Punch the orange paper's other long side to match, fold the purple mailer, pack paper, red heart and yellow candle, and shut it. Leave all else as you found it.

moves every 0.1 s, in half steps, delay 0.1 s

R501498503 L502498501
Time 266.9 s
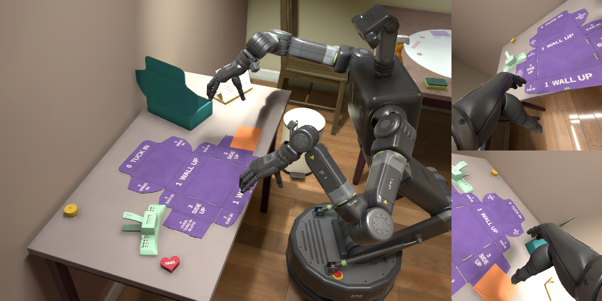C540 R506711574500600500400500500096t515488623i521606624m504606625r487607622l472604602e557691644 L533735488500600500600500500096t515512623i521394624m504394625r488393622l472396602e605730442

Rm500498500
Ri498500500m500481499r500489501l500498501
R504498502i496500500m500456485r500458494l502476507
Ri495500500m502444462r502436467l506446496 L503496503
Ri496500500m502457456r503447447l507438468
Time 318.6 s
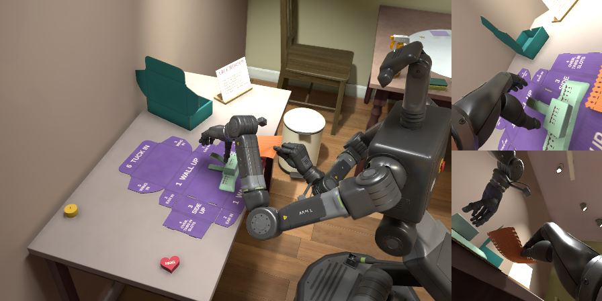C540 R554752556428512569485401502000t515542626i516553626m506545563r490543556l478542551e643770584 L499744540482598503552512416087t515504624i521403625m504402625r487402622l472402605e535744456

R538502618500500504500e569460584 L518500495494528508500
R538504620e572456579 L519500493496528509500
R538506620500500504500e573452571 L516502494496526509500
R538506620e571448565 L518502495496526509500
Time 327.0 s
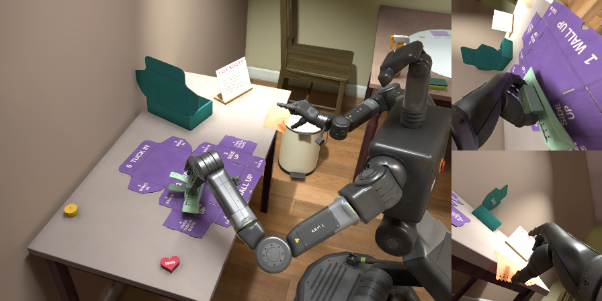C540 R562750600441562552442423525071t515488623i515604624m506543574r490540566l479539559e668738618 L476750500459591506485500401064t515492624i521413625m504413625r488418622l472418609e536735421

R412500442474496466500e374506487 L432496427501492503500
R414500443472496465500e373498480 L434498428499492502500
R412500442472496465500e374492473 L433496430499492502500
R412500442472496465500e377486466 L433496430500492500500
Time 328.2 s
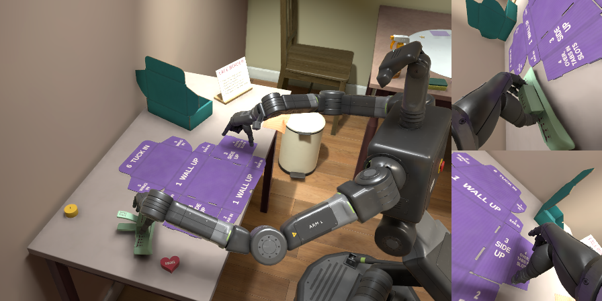C540 R513753565498600504409496541071t515488623i515604624m506543574r490540566l479539559e604727590 L443755466457590501497500400064t515492624i521413625m504413625r488418622l472418609e532727424

R450500469484498482500e446460440 L504514500
R476500485e473474468 L505506502
R493498497497500497500
hold
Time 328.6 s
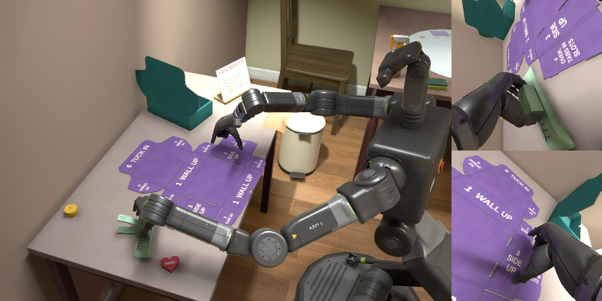C540 R506753560507600497409507540071t515488623i515604624m506543574r490540566l479539559e597721583 L443758466457590501497500400064t515492624i521413625m504413625r488418622l472418609e533728423

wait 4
L504494502
hold
hold
Lt501476497m501509498r499500500
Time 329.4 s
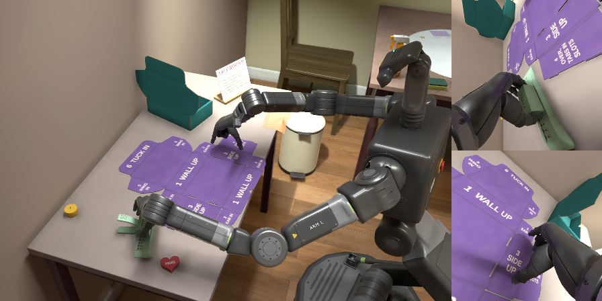C540 R506753560507600497409507540071t515488623i515604624m506543574r490540566l479539559e597721583 L443758466457590501497500400064t515492624i521413625m504413625r487418622l472418609e533728423

Lt500486499i500509500m501506499
Lt500498500i500502500m500501500r501500500
Lt500501500i500499500m499499500r501499500l500499500
L504496500t500501500i500498500m499498500r501498500l500498500
Lt500501500i500498500m500498500r500497500l500497500
Lt500502500i500497500m500497500r500496500l500497500
Lt500508500i500493500m500493500r500489500l501493499
Lt500512500i500488500m500488500r500484500l500488497
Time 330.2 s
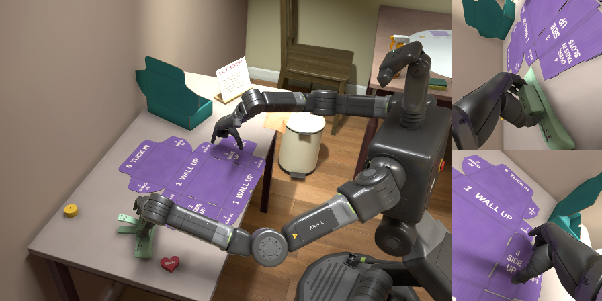C540 R506753560507600497409507540071t515488623i515604624m506543574r490540566l479539559e597721583 L443758466457590501497500400071t515495624i521410625m504410625r488415622l472414609e533728423

Lt500515499i500486499m500485500r500481500l500486495
Lt500511499r500489500l500488495
L504496502501500498500r500493500l500492496
hold
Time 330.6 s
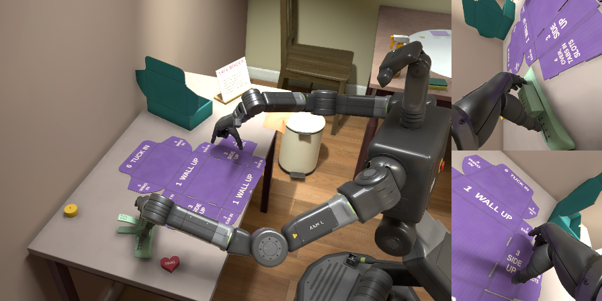C540 R506753560507600497409507540071t515488623i515604624m506543574r490540566l479539559e597721583 L443758466457590501497500400096t515511623i522395624m504394625r488396622l472399604e533728423

hold
hold
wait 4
L503488499
L503470499
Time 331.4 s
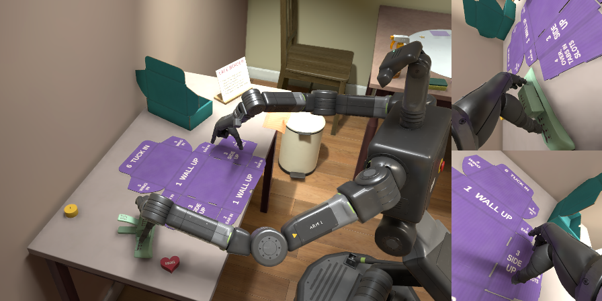C540 R506753560507600497409507540071t515488623i515604624m506543574r490540566l479539559e597721583 L443758467458591502497500400096t515512623i522394624m504394625r488393622l472396602e532728424

L504446500500498500500
L506422501501494498500
L510420498502486496500
L515448496501474492500
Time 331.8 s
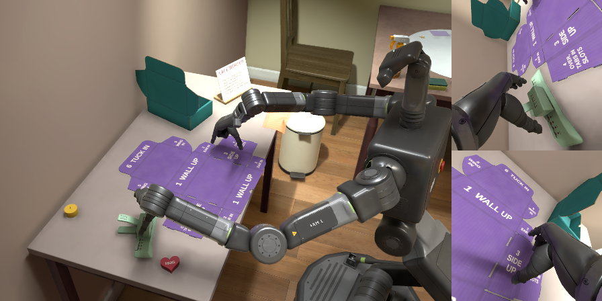C540 R506753560507600497409507540071t515488623i515604624m506543574r490540566l479539559e597721583 L444746466459591500501501400096t515512623i522394624m504394625r488393622l472396602e531723423

L522484495504466486500
L523506493507462485500
L523510493507460485500
L523510493507460485500
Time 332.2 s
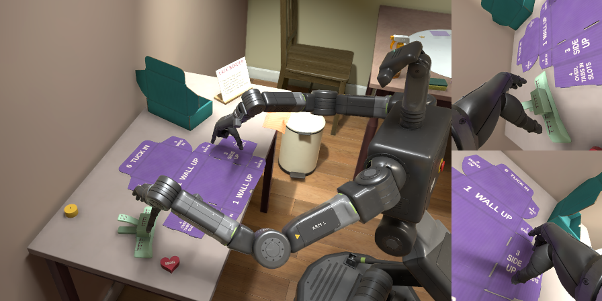C540 R506753560507600497409507540071t515488623i515604624m506543574r490540566l479539559e597721583 L448745465468595495525503403096t515512623i522394624m504394625r488393622l472396602e534725418

L522508495507460485500
L523510493507460485500
L523510493507460485500
L523510493507460485500
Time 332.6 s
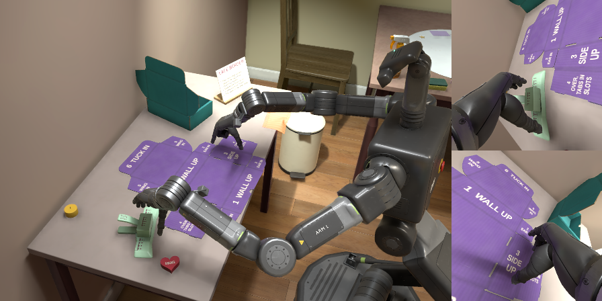C540 R506753560507600497409507540071t515488623i515604624m506543574r490540566l479539559e597721583 L452748463480598492552503415096t515512623i522394624m504394625r488393622l472396602e537727414

L521508492506460487500e512500479
L521508492506460487500
L521510492507460485500
L522510490507460485500
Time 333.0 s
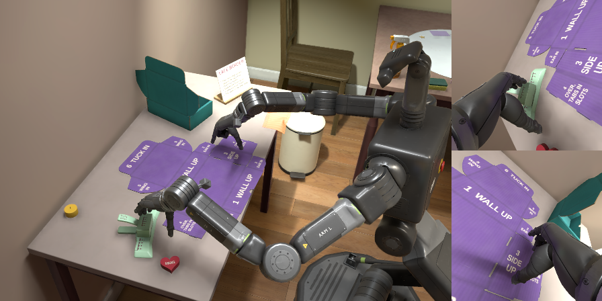C540 R506753560507600497409507540071t515488623i515604624m506543574r490540566l479539559e597721583 L456750462492599492573501432096t515512623i522394624m504394625r488393622l472396602e539727410

L522508490507460485500
L524510491507460485500
L521510492507462485500
L521512492504466486500
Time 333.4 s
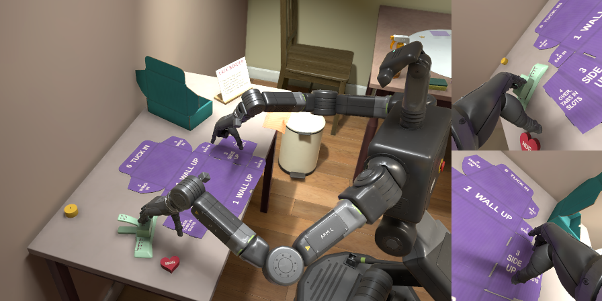C540 R506753560507600497409507540071t515488623i515604624m506543574r490540566l479539559e597721583 L460751461500600496586498450096t515512623i522394624m505389624r488393622l472396602e541728408

L517514492501474487500m499505501
Lm499508502
Lm498511503
L504514495m498512504
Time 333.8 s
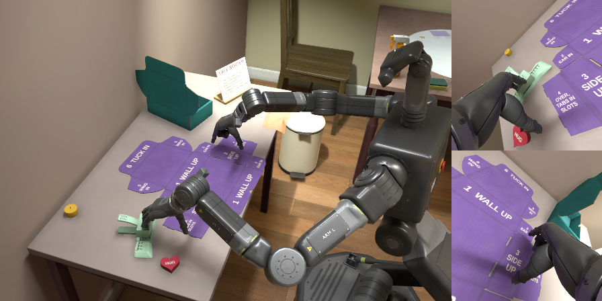C540 R506753560507600497409507540071t515488623i515604624m506543574r490540566l479539559e597721582 L462751460503600498591497460096t515512623i522394624m505387623r488393622l472396602e541728407

Lm498513504
Lm498513504
Lm497513503
Lm498513503
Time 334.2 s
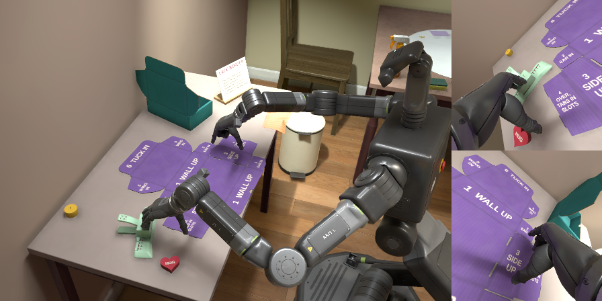C540 R506753560507600497409507540071t515488623i515604624m506543574r490540566l479539559e597721582 L461751460502600499591497460096t515512623i522394624m504392625r488393622l472396602e541728407

Lm498512503
hold
hold
hold
hold
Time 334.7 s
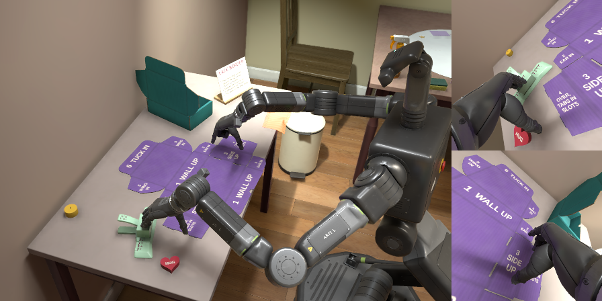C540 R506753560507600497409507540071t515488623i515604624m506543574r490540566l479539559e597721582 L461751460502600499592497460096t515512623i522394624m504397626r488393622l472396602e541728407

Lm499506502
Lm499505502
Lm500504502
Lm500503502
hold
Lm500502502
hold
Lm500501501
hold
Lm499500501
Lm499499501
hold
Lm500498501
hold
Lm500498501
Lm500497501
hold
hold
Lm499496501
hold
hold
Lm499495500
hold
hold
Lm499494500
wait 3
Lm500493500
hold
hold
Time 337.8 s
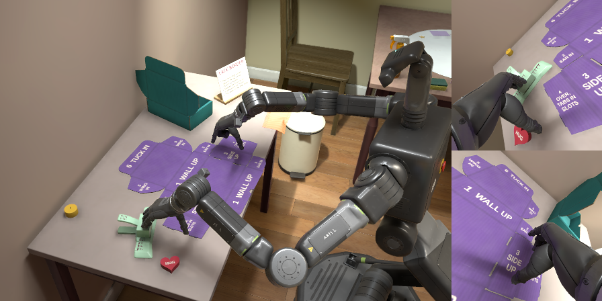C540 R506753560507600497409507540071t515488623i515604624m506543574r490540566l479539559e597721582 L462751459502600498592497460096t515512623i522394624m504395626r488393622l472396602e542728406

hold
hold
Lm499494499
hold
hold
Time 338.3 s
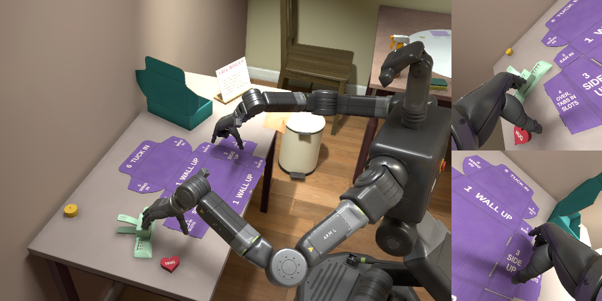C540 R506753560507600497409507540071t515488623i515604624m506543574r490540566l479539559e597721582 L462751459503600498592497460096t515512623i522394624m504391624r488393622l472396602e542728406

hold
Lm499499501
Lm500501502
Lm500503502
Lm500504503
Lm500505503
Lm500506503
Lm500507502
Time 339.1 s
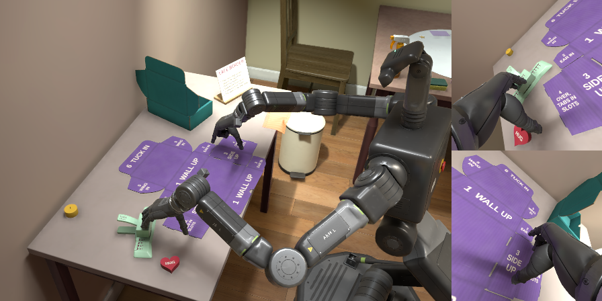C540 R506753560507600497409507540071t515488623i515604624m506543574r490540566l479539559e597721582 L461751459502600498592497460096t515512623i522394624m504389625r488393622l472396602e541728407

Lm501508502
Lm501509502
Lm501509502
Lm501510502
Lm500511502
Lm500512503
hold
Lm501513503
Lm501514503
R503498503 L506508501m501515503
R503498512 L508490501
R506498525 L511476509493500492500m501515503
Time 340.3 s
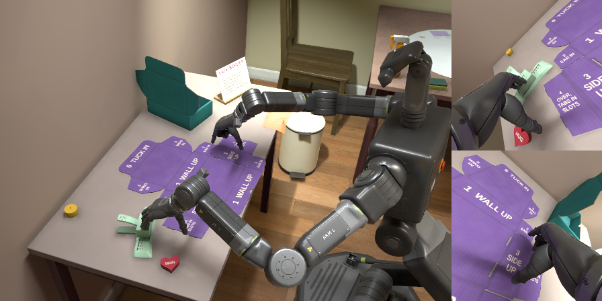C540 R506753561507600497409507540071t515488623i515604624m506543574r490540566l479539559e597721583 L461751459503600498592497460096t515512623i522394624m504393625r488393622l472396602e541728407

R511498544 L517466534486494498500
R517498560 L523466561476490504500m500496499
R518500572 L529480581470486508500m499490498
R517508569 L531496587465484510500m499490498
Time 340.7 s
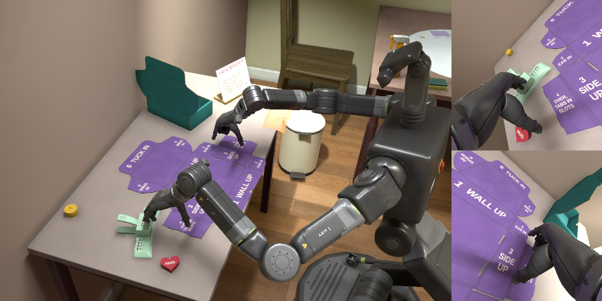C540 R508753571507600497409507540071t515488623i515604624m506543574r490540566l479539559e601722588 L465746468503599485594492467096t515512623i522394624m505400627r488393622l472396602e536727415

R513520554 L532506589464482512500
R511532534 L529518581466484511500
R509540515 L521544560476488509500
R510538502 L515568535485492504500m500499500
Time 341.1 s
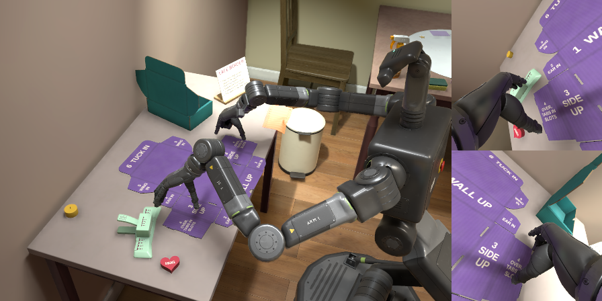C540 R510758579507600497409507540071t515488623i515604624m506543574r490540566l479539559e604725592 L469748482499594466597493477096t515512623i522394624m504394626r488393622l472396602e531730431

R514530493 L509578515
R519518491 L508566501
R523508493 L516542494
R525502494 L528520491
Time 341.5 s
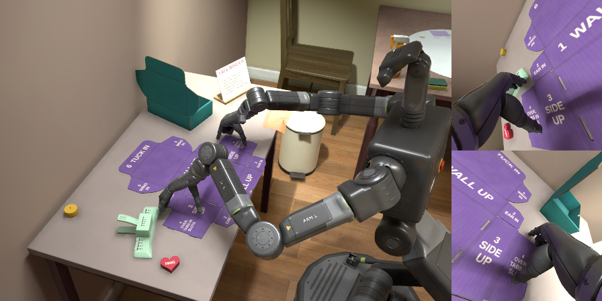C540 R512763578506600497409507540071t515488623i515604624m506543574r490540566l479539559e607728593 L470761484499592462598493480096t515512623i522394624m504394626r488393622l472396602e533736431

R528500497500498500500 L536504492e508502477
R532500497500496500500i500501500 L546502495500498500500e507502479
R541500501498496499500e527506528 L557500495500496500500
R548500500498496499500 L563500496498494499500i500502501
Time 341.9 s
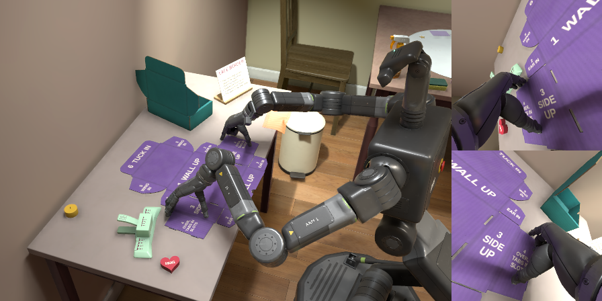C540 R517763577506600498408506539072t515488623i515606623m506543574r490540566l479539559e611730597 L477763483499593462598494481096t515512623i521392623m504394626r488393622l472396602e535736427

R551500503498496499500 L564498494498494499500
R552500502500494500500i500498501 L566498495i500503501
R552498502500494500500i500497501 L567500493501496498500
R553498500501494498500 L567500493501494498500i500503501
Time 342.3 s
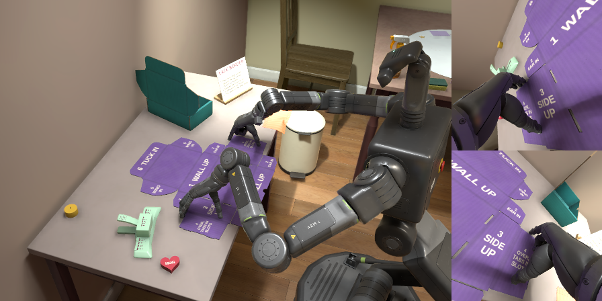C540 R526763578506600498407506536073t515488623i515608623m506543574r490540566l479539559e618732603 L489763482499592462599494484096t515512623i521393624m504394626r488393622l472396602e537738423

R551498499499494497500i500497501 L567500493499494497500i501504501
R548500500 L563498496499496497500e500494489
R541500501498496499500 L554498496499496497500i501504502e492470483
R530496502 L543494497e486454483
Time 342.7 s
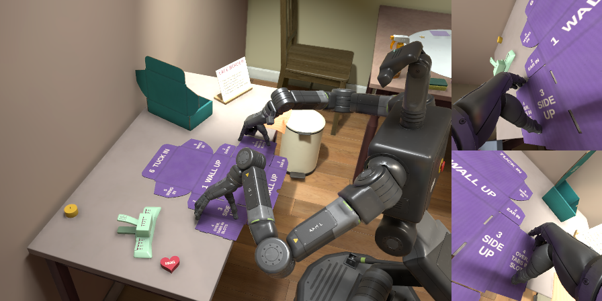C540 R535763578506600498406507533071t515488623i515605624m506543574r490540566l479539559e624734607 L501763481501593462599494487096t515512623i520393623m504394626r488393622l472396602e538737421

R514484502 L521484498i501505502e483454490
R503472503 L504472500e484460497
R495464502i500502499 L495464502i500501500e484460502
R495466502i500503499 L497466503i500498499e486464502
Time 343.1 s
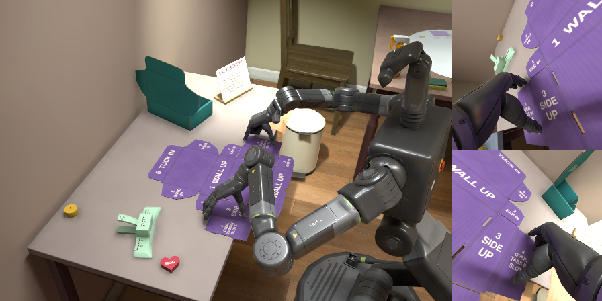C540 R538760578507600497405507532070t515488623i515602625m506543574r490540566l479539559e625732608 L505760481502592462599493488096t515512623i521397625m504394626r488393622l472396602e535729419

R499480502 L499480502i500497499e492478503
hold
R502496501
hold
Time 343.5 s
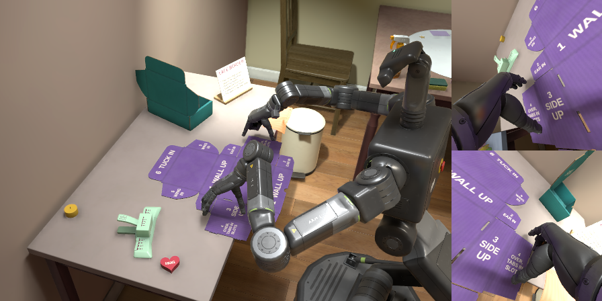C540 R537757578507600497405507532071t515488623i515605624m506543574r490540566l479539559e624731608 L504757481502593462599493488096t515512623i521395624m504394626r488393622l472396602e534726419

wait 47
Rt504502501i500503499m500500501
Rt530520503i502509496m500502514r500500502l500500501
Rt555550492i506526486m498524543r499506531l500498511
Rt556578472i509533478m497574547r494545554l493517538
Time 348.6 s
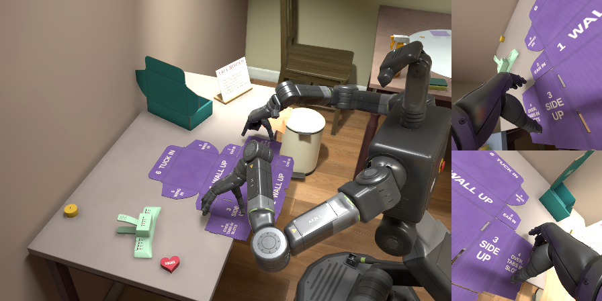C540 R537757578507600497405507532065t532496625i516609623m506543582r490540567l479539560e624731608 L504757481502593462599493488096t515512623i521395624m504394626r488393622l472396602e534726419

Rt523590454i509531475m499604516r493590539l484556541
Rt490573458i506516485r494595505l481583514
Rt478543474r495561482l484566493
Rt485517490i501503496m500510491r499521486l495531485
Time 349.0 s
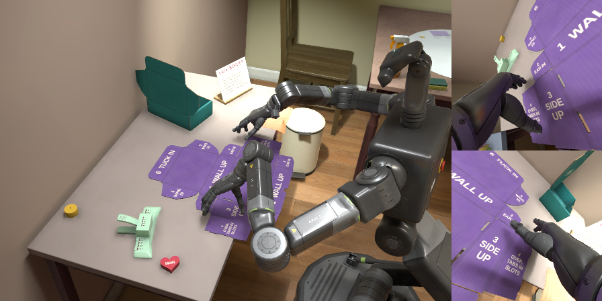C540 R537757578507600497405507532034t569594579i526641601m504645611r483629611l462603600e624731607 L504757481502593462599493488096t515512623i521395624m504394626r488393622l472396602e534726419

Rt491505498m500506493r500509492l500508493
Rt496502499r500506494l501503497
R502498501500498500500m500504496l501503496
R497498501500490500500l500502497 L505496504502502501500
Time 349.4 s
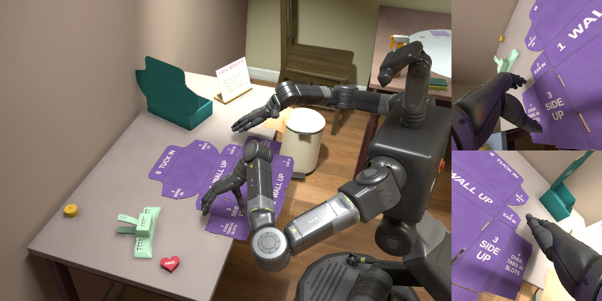C540 R537757578507600497405507532028t556604574i526640601m504652602r483644599l460621588e624731608 L504757481502593462599493488096t515512623i521395624m504394626r488393622l472396602e534726419

R492500503499480502500l500502497 L507496510504506500500e497488497
R487500505501470503500l499502497 L512496517507512499500e497482492
R484502506499464502500 L514496522510518498500e500484491
R481500507498460504500 L519498526511520496500e502494490
